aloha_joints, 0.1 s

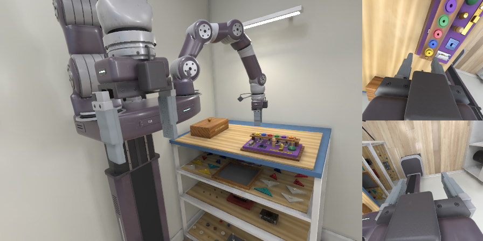R joints 12 -5 28 118 0 39 -12, 331 -246 315, 0 0 -100, 0 -100 0, 94. L joints 63 31 45 78 0 26 -54, 240 547 132, 1 1 -100, 17 -99 -1, 50. Torso joints 874. Base. Camera 551 -401 405, -66 72 -23, 75 65 -11
[1.108, 0.535, 0.779, 1.355, 0.007, 0.460, -0.942, 0.53, 0.212, -0.086, 0.488, 2.062, 0.001, 0.679, -0.212, 1.00, 0.874, 0.000, 0.000, 0.000]

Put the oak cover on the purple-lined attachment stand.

[1.274, 0.494, 0.809, 1.387, -0.011, 0.441, -0.969, 0.53, 0.212, -0.085, 0.489, 2.062, 0.001, 0.678, -0.212, 1.00, 0.874, 0.000, 0.000, 0.000]
